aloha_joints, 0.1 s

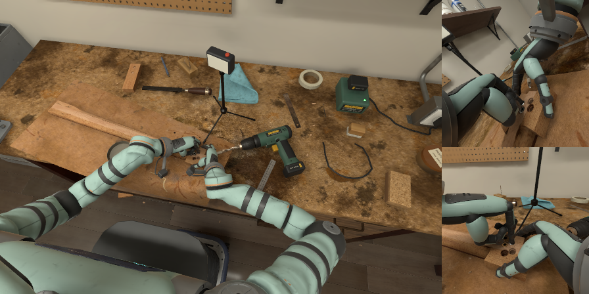R joints 37 45 -67 118 17 -61 139, 423 -39 25, 16 69 -71, 97 -23 0, 67, tips 12 -1 105, 16 78 106, 4 78 106. L joints 24 17 -37 106 46 -63 23, 436 -32 38, 17 -32 -93, -66 66 -34, 0, tips 18 -37 68, 14 -41 105, 5 -37 62. Torso joints 334. Base. Camera 119 -211 750, 44 12 -89, 20 -98 -4
[0.420, 0.292, -0.640, 1.858, 0.801, -1.092, 0.396, 0.00, 0.018, -0.037, 0.068, 0.014, -0.041, 0.105, 0.005, -0.037, 0.062, 0.642, 0.787, -1.162, 2.059, 0.293, -1.062, 2.425, 0.83, 0.012, -0.001, 0.105, 0.016, 0.078, 0.106, 0.004, 0.078, 0.106, 0.334, 0.000, 0.000, 0.000]

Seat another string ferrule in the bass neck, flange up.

[0.416, 0.290, -0.648, 1.829, 0.794, -1.075, 0.381, 0.00, 0.018, -0.037, 0.068, 0.014, -0.039, 0.105, 0.005, -0.037, 0.062, 0.644, 0.791, -1.160, 2.065, 0.293, -1.063, 2.423, 0.65, 0.013, 0.024, 0.105, 0.018, 0.058, 0.106, 0.004, 0.068, 0.105, 0.334, 0.000, 0.000, 0.000]
